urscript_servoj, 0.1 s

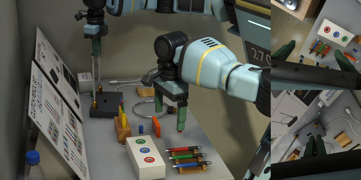R joints 88 74 -59 81 82 -99 53, 462 -575 210, -2 -1 -100, -75 -66 2, 7. L joints 104 14 -81 90 -96 98 -105, 485 19 212, 0 0 -100, 0 -100 0, 110. Torso joints 456. Base. Camera 1068 978 795, -41 -82 -41, -90 45 0
servoj([1.5285, 1.2923, -1.0346, 1.4051, 1.4272, -1.7210, 0.9271]) # right
rq_move(238) # right
servoj([1.8162, 0.2477, -1.4065, 1.5652, -1.6814, 1.7061, -1.8403]) # left
rq_move(0) # left
set_torso([0.456])
set_base([0.000, 0.000, 0.0000])

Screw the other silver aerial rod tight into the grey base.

servoj([1.5033, 1.2802, -1.0065, 1.4005, 1.4263, -1.7254, 1.4374]) # right
rq_move(244) # right
servoj([1.8162, 0.2471, -1.4065, 1.5608, -1.6815, 1.7058, -1.8440]) # left
set_base([0.000, 0.000, 0.0003])
